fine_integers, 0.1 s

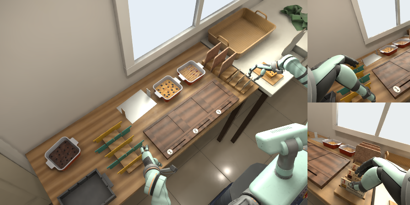R 555 -396 114, 4 55 -84, 100 5 9, 24, tips 13 21 105, 18 57 106, 3 57 105. L 528 390 236, 16 -45 -88, -98 0 -18, 81, tips 13 10 103, 18 -89 104, 3 -89 105. Base. Camera 256 610 1217, 41 -34 -85, -64 -77 0
55549,-39614,11367,-18441,-19887,-6363,2352,1280,2124,10467,1770,5723,10562,349,5748,10539,52836,39027,23554,19832,-20623,6663,8060,1269,1029,10332,1783,-8899,10428,340,-8948,10526,0,0,0

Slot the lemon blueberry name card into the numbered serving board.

55850,-39557,10799,-18436,-19867,-6339,2351,1271,2119,10470,1768,5741,10565,349,5752,10543,53028,39034,23272,19825,-20600,6603,8060,1267,1025,10334,1784,-8896,10429,340,-8945,10527,-21,0,0
